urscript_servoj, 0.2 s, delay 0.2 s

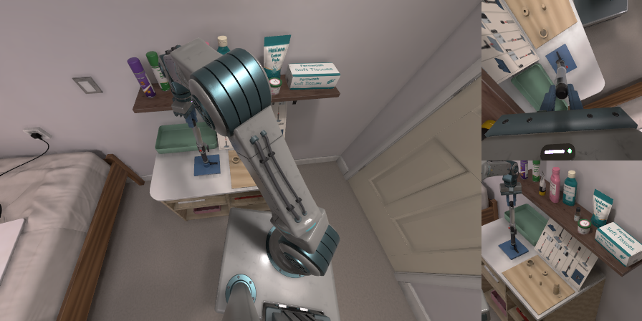R joints -58 34 -18 81 11 66 139, 459 415 1052, 0 0 -100, -98 19 0, 23. Torso joints 537. Camera -8 159 1534, 53 6 -84, 12 -99 0
servoj([-1.0050, 0.5959, -0.3101, 1.4142, 0.1906, 1.1564, 2.4287])
rq_move(202)
set_torso([0.537])

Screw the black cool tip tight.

servoj([-0.9614, 0.5897, -0.2407, 1.4158, 0.1491, 1.1511, 2.1619])
rq_move(177)
